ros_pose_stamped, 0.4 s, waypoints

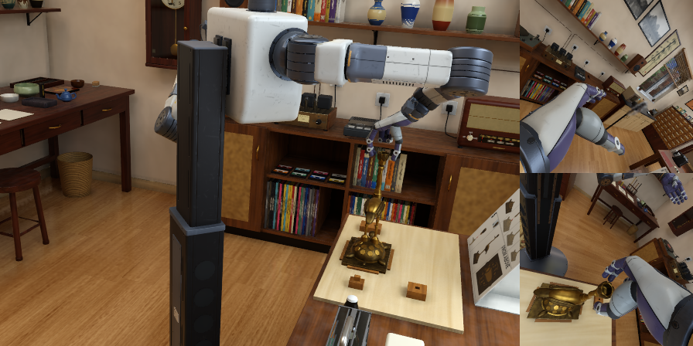R 419 -115 334, 0 0 -100, -46 89 0, 51, tips 15 14 124, 24 79 125, 6 80 125, -10 40 66, -21 39 59. L 265 491 533, 79 -59 -14, -60 -80 -4, 96, tips 15 12 123, 21 -106 124, 4 -106 125, -13 -107 122, -28 -104 102. Base. Camera -566 -1277 782, 42 84 -34, 90 -43 6
right_pose: {position: {x: 0.4191, y: -0.1155, z: 0.3345}, orientation: {x: -0.239, y: 0.971, z: -0.001, w: 0.001}}
right_gripper: {position: 0.0507}
right_thumb: {thumb_x: 0.0148, thumb_y: 0.0139, thumb_z: 0.1244}
right_index: {index_x: 0.0238, index_y: 0.0795, index_z: 0.1254}
right_middle: {middle_x: 0.0060, middle_y: 0.0797, middle_z: 0.1255}
right_ring: {ring_x: -0.0097, ring_y: 0.0398, ring_z: 0.0658}
right_little: {little_x: -0.0214, little_y: 0.0392, little_z: 0.0593}
left_pose: {position: {x: 0.2646, y: 0.4910, z: 0.5330}, orientation: {x: 0.712, y: -0.252, z: 0.626, w: 0.194}}
left_gripper: {position: 0.0960}
left_thumb: {thumb_x: 0.0150, thumb_y: 0.0120, thumb_z: 0.1231}
left_index: {index_x: 0.0211, index_y: -0.1056, index_z: 0.1242}
left_middle: {middle_x: 0.0040, middle_y: -0.1062, middle_z: 0.1253}
left_ring: {ring_x: -0.0126, ring_y: -0.1069, ring_z: 0.1215}
left_little: {little_x: -0.0282, little_y: -0.1044, little_z: 0.1022}
base: {forward: 0.0000, left: 0.0000, turn_left: 0.000}

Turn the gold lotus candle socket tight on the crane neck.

right_pose: {position: {x: 0.4198, y: -0.1138, z: 0.3343}, orientation: {x: -0.625, y: 0.780, z: 0.000, w: 0.003}}
right_gripper: {position: 0.0517}
right_thumb: {thumb_x: 0.0148, thumb_y: 0.0136, thumb_z: 0.1243}
right_index: {index_x: 0.0238, index_y: 0.0797, index_z: 0.1253}
right_middle: {middle_x: 0.0060, middle_y: 0.0798, middle_z: 0.1255}
right_little: {little_x: -0.0213, little_y: 0.0393, little_z: 0.0593}
left_pose: {position: {x: 0.2648, y: 0.4917, z: 0.5326}, orientation: {x: 0.712, y: -0.252, z: 0.626, w: 0.194}}
base: {forward: 0.0002, left: 0.0004, turn_left: 0.001}
